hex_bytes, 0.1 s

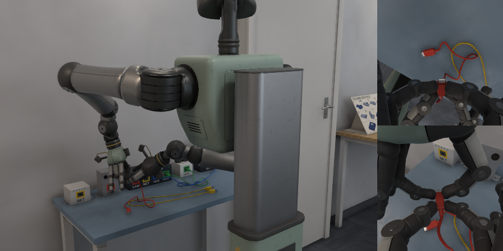R -240 519 1475, -80 58 17, 22 3 97, 5, tips 0 -12 144, 23 83 143, 0 11 146, -23 82 143. L -263 525 1478, 26 96 -6, 23 0 97, 8, tips 0 15 129, 23 -89 140, 0 -10 131, -23 -88 141. Base. Camera 1423, 0 20 98, 100 1 0

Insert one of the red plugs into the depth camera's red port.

800800800800800800FFF800800800800800800800800800800800800800800800800800800F5680081A8078008008008007D3813800800800800800800
